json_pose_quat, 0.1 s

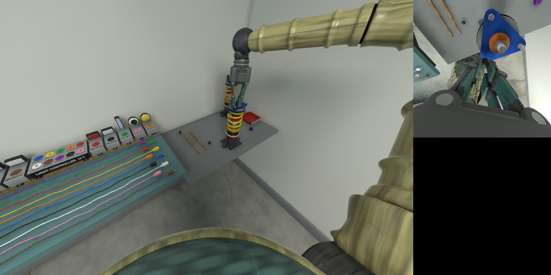R 683 -265 1036, -19 5 -98, -27 -96 0, 14. Base. Camera 132 -17 1343, 73 -14 -67, -19 -98 0
{"arm": {"position": [0.683, -0.265, 1.036], "rotation": [0.012, -0.986, 0.133, 0.099], "gripper": 0.014}, "base": [0.000, 0.000, 0.000]}

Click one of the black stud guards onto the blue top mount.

{"arm": {"position": [0.682, -0.265, 1.030], "gripper": 0.000}}
